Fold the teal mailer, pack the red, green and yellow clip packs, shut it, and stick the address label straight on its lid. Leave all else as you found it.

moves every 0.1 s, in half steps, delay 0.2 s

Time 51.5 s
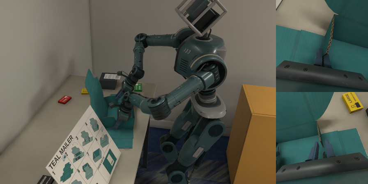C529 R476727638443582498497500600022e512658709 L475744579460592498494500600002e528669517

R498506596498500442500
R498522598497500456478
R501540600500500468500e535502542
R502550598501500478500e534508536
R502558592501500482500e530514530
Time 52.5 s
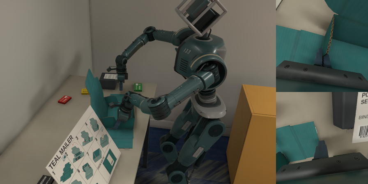C529 R480740681499600500498500600000e527654730 L475744579460591498494500600002e528669517

R498520500
hold
hold
R501506490 L504526498
R501502480 L500526500
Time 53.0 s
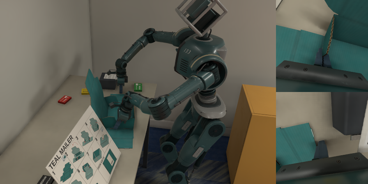C529 R479745682500600500498500600000e527656729 L475744579460591498494500600002e528669517

R502502474500498500500
R499502478
R499502486
R499500488
R499496490
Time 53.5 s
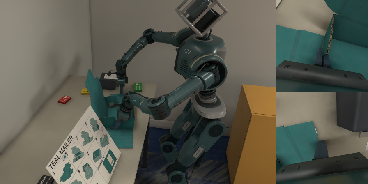C529 R480745679499600502497498600000e526657728 L475744580460592497494500600002e528669517

R499490488
R499478488
R499468484496500500500
R497462478
R498458474
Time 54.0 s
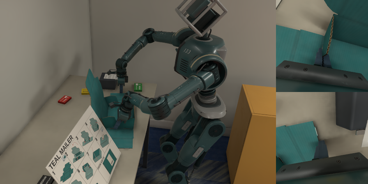C529 R480742679499600502497498600000e526656728 L475744580460592497494500600002e528669517

R498460468
R498462464e489480491
R499466458
R498476464
R497506516
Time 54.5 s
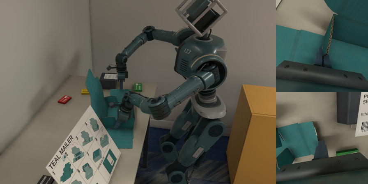C529 R480732674499600502498498600000e525652728 L475744580460592497494500600002e528669517

R496538568
R496570564
R497582520498500500500
R497560488492500499500
R497522480484500499500 L500526498
